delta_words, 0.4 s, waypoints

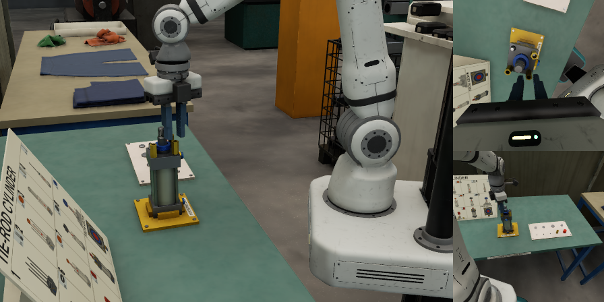R -105 369 977, 0 100 -1, 81 1 58, 19. Base. Camera 573, 0 39 92, 100 -1 0

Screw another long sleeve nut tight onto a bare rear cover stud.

R down 14 ccw 38 B500500500
